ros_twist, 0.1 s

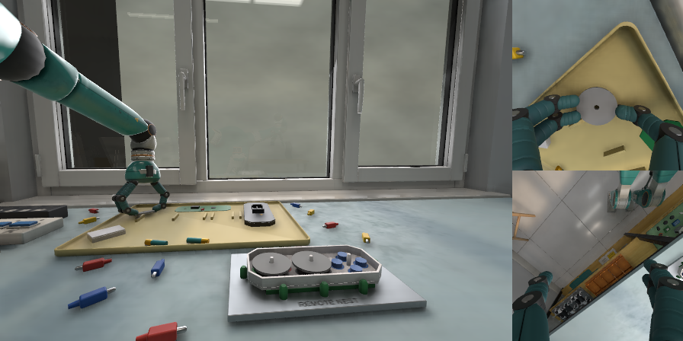R 347 -270 237, 0 0 -100, 0 100 0, 126, tips 0 -75 146, 12 74 147, -12 74 147. L 447 622 7, -10 -14 -99, 100 -4 -9, 44, tips 0 31 130, 12 -31 131, -12 -29 131. Base. Head 34 6. Camera 163 52 184, 82 56 -10, 56 -83 0

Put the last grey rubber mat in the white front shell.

right_twist: {linear: {x: 0.000, y: 0.000, z: 0.000}, angular: {x: 0.00, y: 0.00, z: 0.00}}
right_gripper: {position: 0.126}
right_thumb: {thumb_x: 0.000, thumb_y: 0.000, thumb_z: 0.000}
right_index: {index_x: 0.000, index_y: 0.000, index_z: 0.000}
right_middle: {middle_x: 0.000, middle_y: 0.000, middle_z: 0.000}
left_twist: {linear: {x: -0.001, y: 0.000, z: 0.030}, angular: {x: 0.00, y: 0.00, z: 0.00}}
left_gripper: {position: 0.029}
left_thumb: {thumb_x: 0.000, thumb_y: 0.000, thumb_z: 0.000}
left_index: {index_x: 0.000, index_y: 0.000, index_z: 0.000}
left_middle: {middle_x: 0.000, middle_y: 0.000, middle_z: 0.000}
cmd_vel: {linear: {x: 0.000, y: 0.000}, angular: {z: 0.00}}
head: {pan: 0.00, tilt: 0.00}
